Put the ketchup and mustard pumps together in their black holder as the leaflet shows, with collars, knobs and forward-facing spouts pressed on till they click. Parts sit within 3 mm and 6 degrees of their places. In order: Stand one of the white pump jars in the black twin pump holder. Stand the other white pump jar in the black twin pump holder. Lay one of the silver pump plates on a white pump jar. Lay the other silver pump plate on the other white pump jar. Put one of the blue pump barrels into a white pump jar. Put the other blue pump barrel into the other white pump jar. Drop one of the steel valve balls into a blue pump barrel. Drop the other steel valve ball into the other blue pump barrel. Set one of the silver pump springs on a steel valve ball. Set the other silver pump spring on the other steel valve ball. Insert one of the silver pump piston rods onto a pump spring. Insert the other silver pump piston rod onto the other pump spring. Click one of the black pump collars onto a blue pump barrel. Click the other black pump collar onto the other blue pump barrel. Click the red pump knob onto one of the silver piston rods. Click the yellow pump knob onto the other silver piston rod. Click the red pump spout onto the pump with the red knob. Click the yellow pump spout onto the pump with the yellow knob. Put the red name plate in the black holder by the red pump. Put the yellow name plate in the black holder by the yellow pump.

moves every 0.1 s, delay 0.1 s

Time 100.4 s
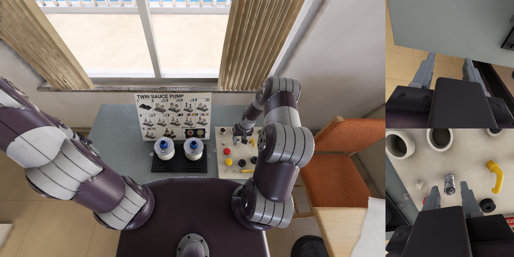C558 R566706356500600500600500501040e561586328 L384670315500600500600500502054e414555291 E500558

hold
hold
R500499499500500500460
hold
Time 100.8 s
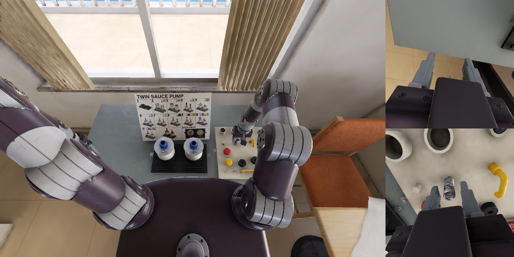C558 R566709356500600500600500501040e562588329 L384670315500600500600500503054e414555291 E500558

hold
hold
hold
hold
R501489499
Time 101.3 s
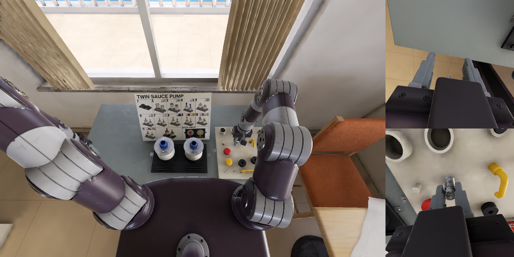C558 R566709356500600500600500501021e562588329 L384670315500600500600500502054e414555291 E500558

R500479499
R498471499
R494470497
R483473494
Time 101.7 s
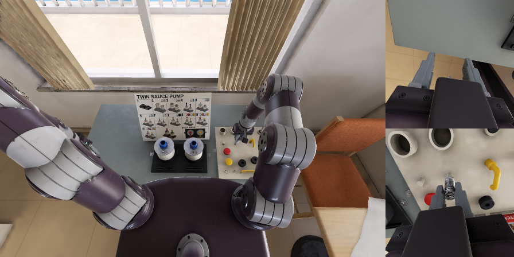C558 R565700355501600500600499501021e561582326 L384670315500600500600500502054e414555291 E500558

R471477491e480477494 Le501500500
R461477488
R456476486
R453475485
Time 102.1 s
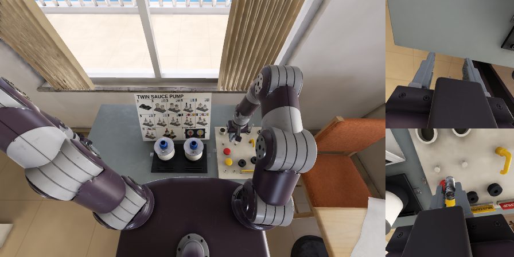C558 R552690351501600500600499501021e553572323 L384670315500600500600500502054e414555291 E500558

R453474485
R453474485
R453475485
R453475485
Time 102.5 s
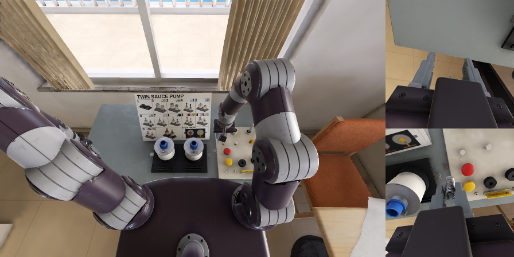C558 R533680345501600501600499501021e540563315 L384670315500600500600500502054e414555291 E500558

R454475486
R456476486
R460478487
R470482490
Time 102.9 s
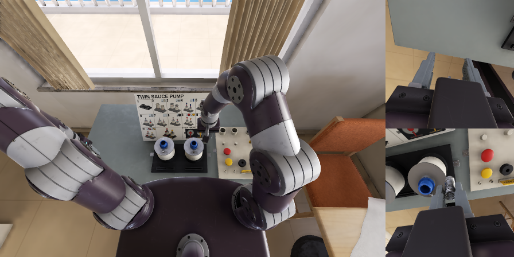C558 R514670339501600500600499501021e531556306 L384670315501600500600500502054e414555291 E500558

R480487493
R490493496
hold
R501499499500500500500
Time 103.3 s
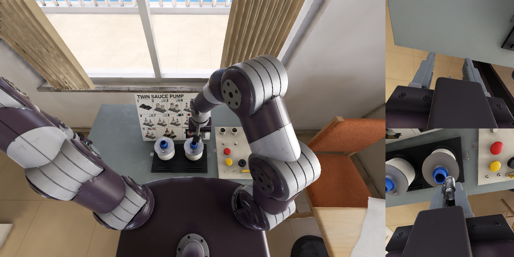C558 R507666337500600500600500501021e527553301 L384670315500600500600500502054e414555292 E500558

hold
hold
R493504499
R485509500
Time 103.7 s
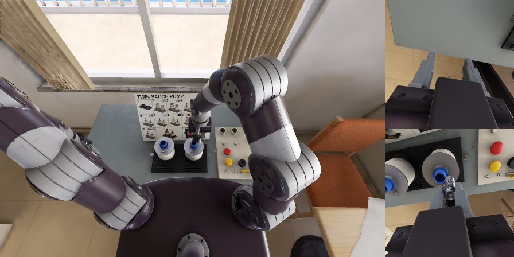C558 R507666337500600500600500501021e527553301 L384670315501600500600499503054e414555291 E500558

R485511500
R490510499
R496508499
R500507498
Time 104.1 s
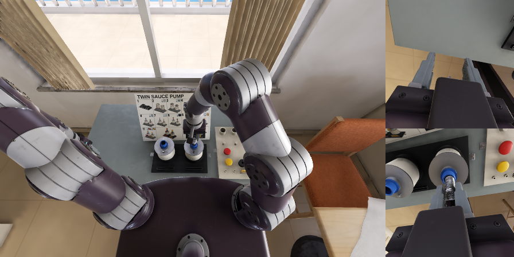C558 R501670337501600500600499501021e523557303 L384670315501600500600499503054e415555291 E500558

R501504499
hold
hold
R501499499
R501501499
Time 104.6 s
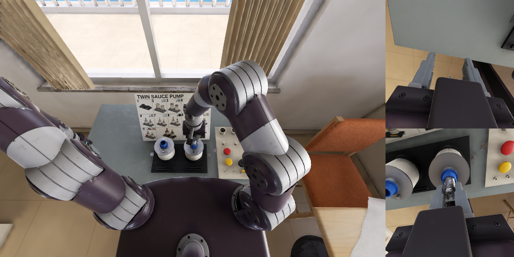C558 R501672337501600500600499501021e522558304 L384670315501600500600499502054e414555291 E500558

R502510499
R502519499
R502520498
R501515498501500500512
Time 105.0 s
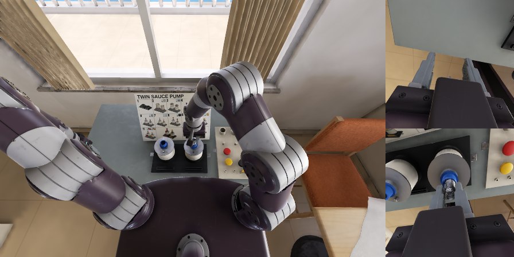C558 R501676337501600500600499501021e521561307 L384670315500600500600500503054e414555292 E500558

hold
R501501499
hold
hold
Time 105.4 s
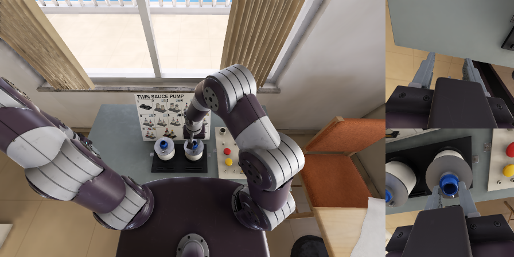C558 R501680337501600500600499501033e520563308 L384670315501600500600499502054e414555291 E500558

hold
R505492501
R511485503
R524488508
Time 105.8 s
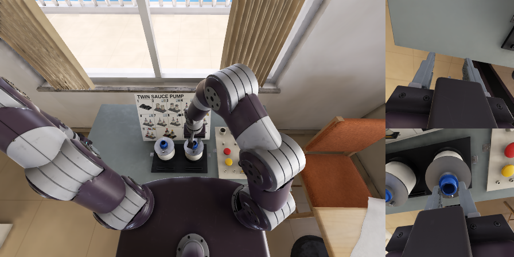C558 R502678338501600500600499501033e520563308 L384670315501600500600499502054e415555291 E500558

R536496514
R545503519
R550506521500500500500
R552508521
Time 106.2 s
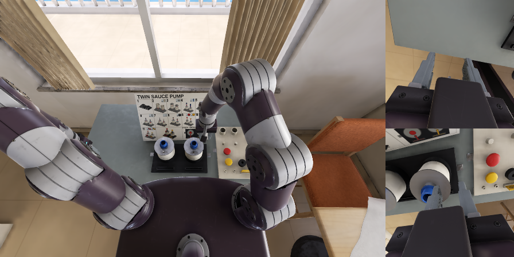C558 R517677344500600500600500501033e529561310 L384670315501600500600499503054e414555291 E500558

R553509521
R553509520
R553509521
R553509521
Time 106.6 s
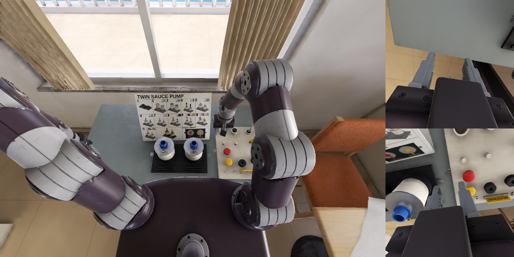C558 R538681353499600500600501501033e541564317 L384670315501600500600499503054e414555291 E500558

R553509521500500499500
R553509521
R553509522
R553509522
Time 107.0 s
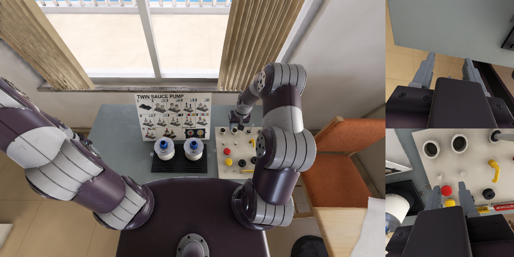C558 R559685363499600499600501501033e554571323 L384670315501600500600499503054e414555291 E500558

R552509521
R551509520
R548509519
R539507515
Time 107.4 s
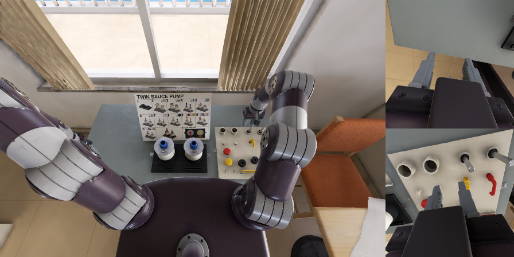C558 R580689372500600499600500501033e567579327 L384670315501600500600500502054e414555291 E500558

R528505511
R515502506
hold
hold
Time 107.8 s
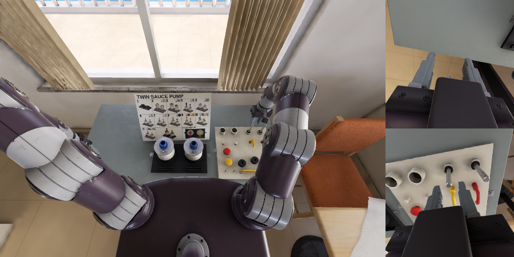C558 R590691376500600499600500501033e573586329 L383670315500600500600500503054e414555291 E500558

hold
hold
hold
R500508500
R499517500
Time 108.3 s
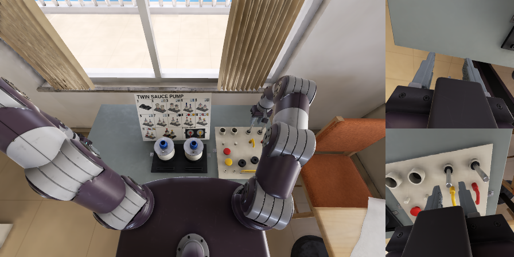C558 R590690376500600500600500501033e573586329 L384670315500600500600500502054e414555291 E500558

R499521499
R499519499
R500517499
R500515498
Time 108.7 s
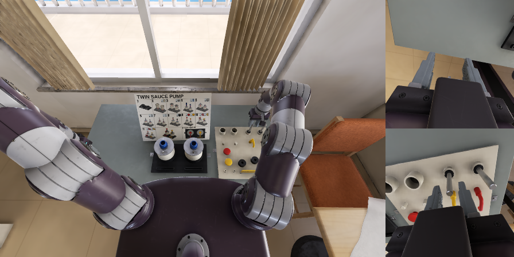C558 R589697377500600500600500501033e574592331 L384670315500600500600500502054e414555291 E500558

R500509498
hold
hold
R500499499500500500467
